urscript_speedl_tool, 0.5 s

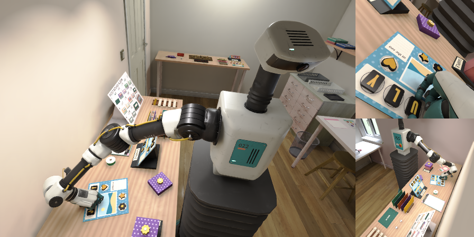R -340 888 467, 0 100 0, 98 0 22, 16, tips 17 25 106, 18 68 108, 7 45 63, -10 43 56, -22 42 51. Base. Camera 888, 5 59 81, 100 -9 0

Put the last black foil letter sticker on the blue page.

speedl(in_tool([-0.001, 0.021, -0.025, -0.03, 0.00, 0.00]), a=5)
rq_move(193)
set_thumb([-0.002, -0.031, 0.009])
set_index([-0.004, 0.036, 0.012])
set_middle([0.000, 0.000, 0.000])
set_ring([0.000, 0.000, 0.000])
set_little([0.000, 0.000, 0.000])
set_base([0.000, 0.000, 0.000])
